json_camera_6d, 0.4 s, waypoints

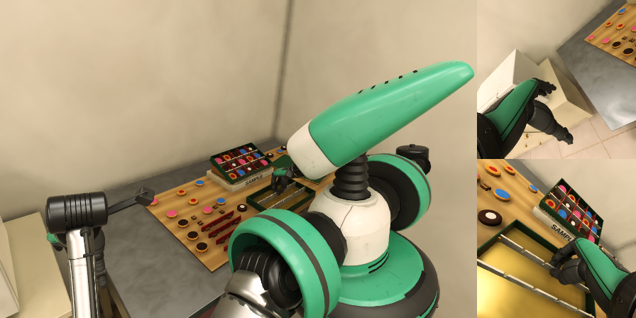R 166 138 1187, -11 85 51, -67 -44 59, 0, tips 15 38 124, 24 52 126, 6 53 126, -10 42 58, -22 41 52. L -286 202 544, -6 89 45, 65 38 -66, 96, tips 15 12 123, 21 -106 124, 4 -106 125, -13 -107 122, -28 -104 102. Base. Camera 689, 6 -89 -45
{"right": {"position": [0.166, 0.138, 1.187], "rotation": [-0.730, 0.279, -0.624, -0.674, -0.445, 0.590], "gripper": 0.000, "thumb": [0.015, 0.038, 0.124], "index": [0.024, 0.052, 0.126], "middle": [0.006, 0.053, 0.126], "ring": [-0.010, 0.042, 0.058], "little": [-0.022, 0.041, 0.052]}, "left": {"position": [-0.286, 0.202, 0.544], "rotation": [0.760, -0.254, 0.598, 0.647, 0.377, -0.663], "gripper": 0.096, "thumb": [0.015, 0.012, 0.123], "index": [0.021, -0.106, 0.124], "middle": [0.004, -0.106, 0.125], "ring": [-0.013, -0.107, 0.122], "little": [-0.028, -0.104, 0.102]}, "base": [0.000, 0.000, 0.000]}

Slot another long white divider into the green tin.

{"right": {"position": [0.165, 0.139, 1.188], "rotation": [-0.730, 0.279, -0.624, -0.674, -0.445, 0.590], "gripper": 0.005, "thumb": [0.015, 0.035, 0.125], "index": [0.024, 0.056, 0.126], "middle": [0.006, 0.056, 0.126], "ring": [-0.010, 0.043, 0.058], "little": [-0.022, 0.041, 0.052]}, "left": {"position": [-0.286, 0.202, 0.544], "rotation": [0.760, -0.254, 0.598, 0.647, 0.377, -0.663], "gripper": 0.096, "thumb": [0.015, 0.012, 0.123], "index": [0.021, -0.106, 0.124], "middle": [0.004, -0.106, 0.125], "ring": [-0.013, -0.107, 0.122], "little": [-0.028, -0.104, 0.102]}, "base": [0.000, 0.000, 0.000]}
